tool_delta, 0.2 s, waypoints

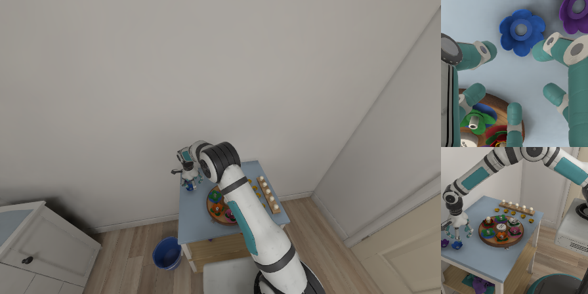R -177 785 597, 5 100 4, 76 -6 65, 66, tips 0 -41 147, 39 -12 147, 24 33 147, -24 33 147, -39 -13 147. Base. Camera 873, 0 63 77, 100 0 0

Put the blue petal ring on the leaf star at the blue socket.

R526486513500500510499t500500500i500500500m500500500r500499500l500500500 B500500500
